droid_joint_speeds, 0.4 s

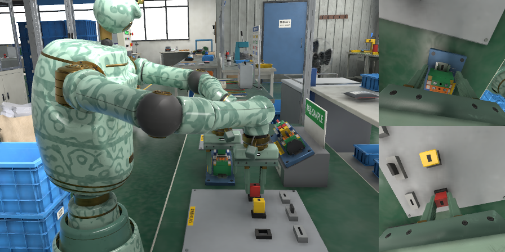R joints 95 43 -93 90 -125 98 108, 555 -247 32, 0 0 -100, -100 1 0, 26. L joints 94 -8 -95 72 115 -102 22, 472 -106 29, 0 0 -100, -100 1 0, 66. Torso joints 244. Base. Camera 445 -1066 427, -7 96 -26, 100 7 -3

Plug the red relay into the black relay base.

[0.10, 0.01, 0.01, 0.06, 0.02, 0.11, -0.01, 0.86, 0.12, 0.04, 0.04, 0.09, 0.13, -0.08, 0.07, 0.40, 0.000, 0.000, 0.000, 0.000]
